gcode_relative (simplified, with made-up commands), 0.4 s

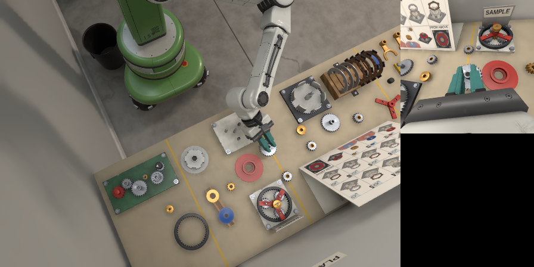R 838 149 89, 77 22 -60, 27 -96 0, 17. Camera 880 -158 1073, -19 10 -98, 45 89 1

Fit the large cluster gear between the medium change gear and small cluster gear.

G91 G1 X-21.8 Y-88.1 Z23.5 A0.2 B0.2 C-10.1 S1.3
